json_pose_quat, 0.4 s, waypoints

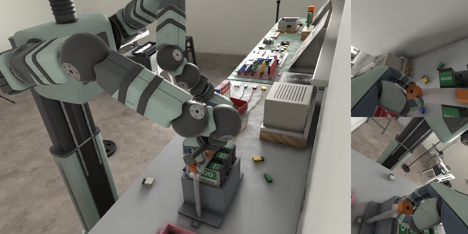R 510 -115 194, -1 0 -100, -85 52 1, 21, tips 13 24 104, 17 58 105, 4 56 105, -11 52 102. L 509 88 196, -1 0 -100, -74 -67 1, 22, tips 13 -21 104, 17 -57 106, 4 -55 105, -11 -49 103. Base. Camera 758 -570 650, -46 73 -51, 87 48 -11
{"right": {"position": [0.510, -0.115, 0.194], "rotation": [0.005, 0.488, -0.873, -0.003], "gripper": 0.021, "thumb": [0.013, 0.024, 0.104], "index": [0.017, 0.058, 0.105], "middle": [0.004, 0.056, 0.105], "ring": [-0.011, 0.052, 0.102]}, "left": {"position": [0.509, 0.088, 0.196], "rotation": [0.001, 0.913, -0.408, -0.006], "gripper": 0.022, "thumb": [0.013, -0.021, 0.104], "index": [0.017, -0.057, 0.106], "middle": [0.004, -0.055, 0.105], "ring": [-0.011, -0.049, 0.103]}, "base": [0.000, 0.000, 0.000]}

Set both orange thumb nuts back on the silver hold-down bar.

{"right": {"position": [0.511, -0.114, 0.186], "gripper": 0.006, "thumb": [0.015, 0.044, 0.096], "index": [0.016, 0.041, 0.100], "middle": [0.004, 0.050, 0.103]}, "left": {"position": [0.509, 0.088, 0.188], "gripper": 0.007, "thumb": [0.013, -0.032, 0.101], "index": [0.017, -0.047, 0.104], "middle": [0.004, -0.052, 0.104]}}
